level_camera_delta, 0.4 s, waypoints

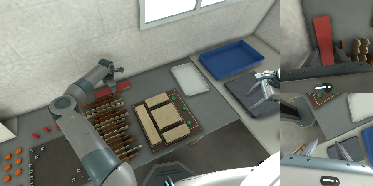R 536 662 352, 0 100 0, 21 0 98, 74. L -216 862 577, -4 100 7, 42 8 -91, 70. Base. Camera 880, -2 85 53, 100 3 0

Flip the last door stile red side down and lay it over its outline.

R500500500500500500500 L500499500500500500474 B500500500
